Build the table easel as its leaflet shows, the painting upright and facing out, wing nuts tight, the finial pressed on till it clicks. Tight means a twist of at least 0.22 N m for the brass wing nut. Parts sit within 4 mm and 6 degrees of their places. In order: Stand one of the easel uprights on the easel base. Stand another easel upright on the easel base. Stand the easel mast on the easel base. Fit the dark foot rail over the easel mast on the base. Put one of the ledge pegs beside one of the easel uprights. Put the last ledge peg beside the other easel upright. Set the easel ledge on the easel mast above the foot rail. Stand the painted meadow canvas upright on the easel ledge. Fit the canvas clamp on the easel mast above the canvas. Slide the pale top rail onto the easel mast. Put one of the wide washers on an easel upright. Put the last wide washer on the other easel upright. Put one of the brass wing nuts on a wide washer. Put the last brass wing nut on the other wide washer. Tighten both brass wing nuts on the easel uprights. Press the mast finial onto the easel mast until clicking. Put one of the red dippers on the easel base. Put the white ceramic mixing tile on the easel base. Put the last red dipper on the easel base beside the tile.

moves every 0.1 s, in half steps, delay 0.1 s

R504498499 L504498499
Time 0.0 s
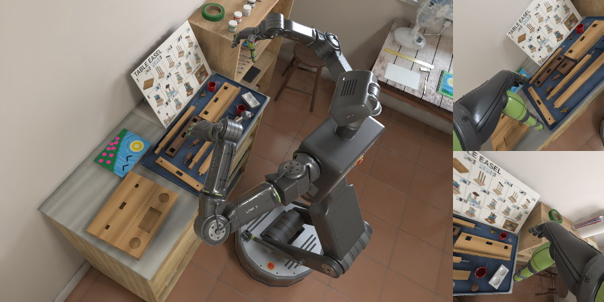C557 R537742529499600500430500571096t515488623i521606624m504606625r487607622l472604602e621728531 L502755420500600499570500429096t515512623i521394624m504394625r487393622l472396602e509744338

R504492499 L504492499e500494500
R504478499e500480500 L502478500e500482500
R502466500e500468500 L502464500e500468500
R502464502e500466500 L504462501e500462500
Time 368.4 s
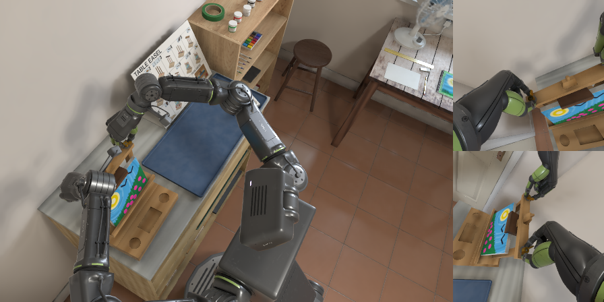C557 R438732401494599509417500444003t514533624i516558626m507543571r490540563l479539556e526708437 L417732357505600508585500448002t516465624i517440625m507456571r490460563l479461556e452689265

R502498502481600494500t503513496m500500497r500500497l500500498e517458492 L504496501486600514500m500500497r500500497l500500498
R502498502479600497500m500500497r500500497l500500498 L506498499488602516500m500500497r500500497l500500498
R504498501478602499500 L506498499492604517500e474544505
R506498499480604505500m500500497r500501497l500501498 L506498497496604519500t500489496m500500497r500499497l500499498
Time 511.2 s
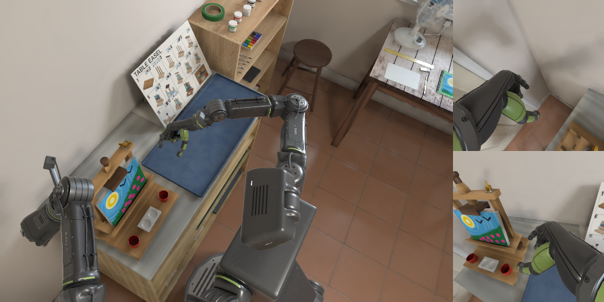C557 R470764418469571437410500544040t515509624i515584625m506543574r490540567l478539559e582739453 L400724327488598517582500558039t515490625i515416626m506456574r490459566l479461560e453689262

hold
R492510487503496508500 L499514496504508501500
R485524476504492516500 L497532496508518503500
R477536467507490521500e488516502 L494546497512524502500
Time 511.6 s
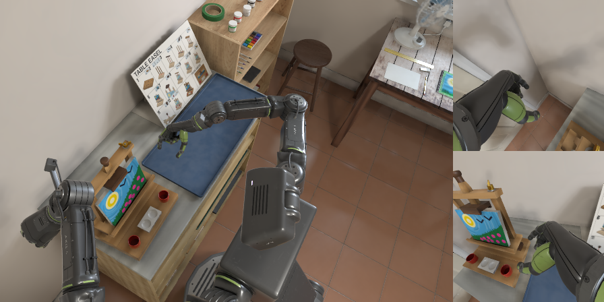C557 R468766416467570437409494541040t515509624i515584625m506543574r490540567l478539559e581740453 L400728327488597521585499552039t515490625i515416626m506456574r490459566l479461560e452691258

R473542461509488525500e482518502 L494554499515526504500
R472544459510486527500 L498562502515528504500
R475544463510488527500 L503566504515530506500
R477538467507490525500 L509568507517530508500
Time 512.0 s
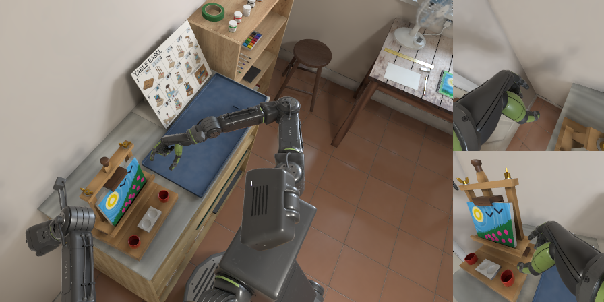C557 R461776407459567438409473531040t515509624i515584625m506543574r490540567l478539559e575746453 L398742328490594533594498533039t515490625i515416626m506456574r490459566l479461560e451702247

R482530472507490519500 L513566508517530508500e502550453
R487520479504494514500 L517566508517530508500e506546457
R494512487503496510500 L519564510517530508500
R499506494 L522562511517528508500
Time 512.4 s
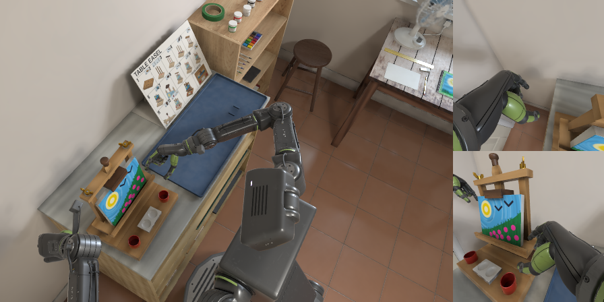C557 R458782403455564438411462525040t515509624i515584625m506543574r490540567l478539559e572752452 L401757331494588547599502511039t515490625i515416626m506456574r490459566l479461560e452713237

L524562513517528510500
L528560512517530510500
L530556512517530510500
L532550512518528512500
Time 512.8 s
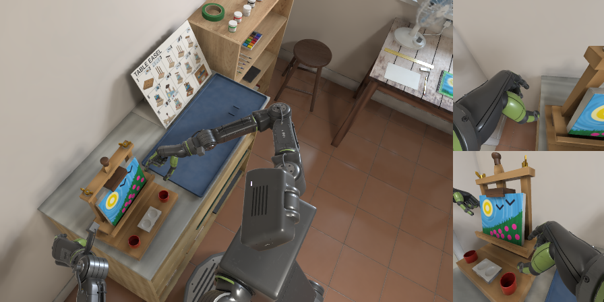C557 R458782403455564438411462525040t515509624i515584625m506543574r490540567l478539559e572752452 L407770334499581558599510489039t515490625i515416626m506456574r490459566l479461560e454723230

L534546512516528512500
L536542511515530510500
L538536511515530510500
L540528511515528510500
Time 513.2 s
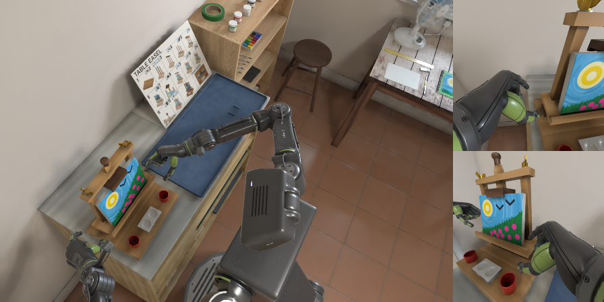C557 R458782403455564438411462525040t515509624i515584625m506543574r490540567l478539559e572752452 L414780337506574567593521469039t515490625i515416626m506456574r490459566l479461560e456731227

L541520509515528510500
L541512507515528510500
L539506505513528510500
L536500501511526509500
